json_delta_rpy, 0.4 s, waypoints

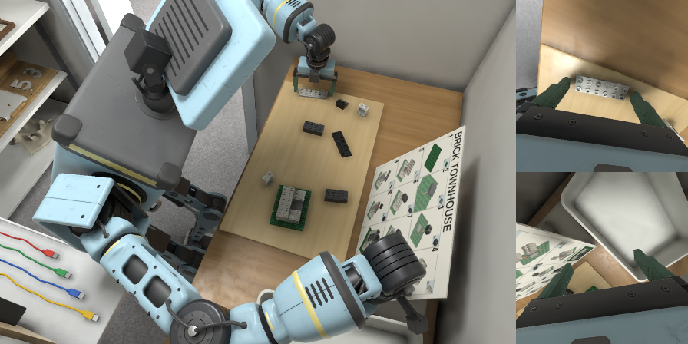R 620 -268 213, -1 -1 -100, -52 -85 1, 110. L 423 440 31, 0 0 -100, 100 3 0, 110. Base. Camera 490 -487 986, -16 51 -85, 97 23 -4

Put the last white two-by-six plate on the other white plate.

{"right": {"position": {"x": -0.1, "y": -0.2, "z": 0.0}}, "left": {"position": {"x": 0.3, "y": -0.1, "z": -7.5}, "rotation": {"roll": 0.0, "pitch": -0.1, "yaw": 0.0}}}
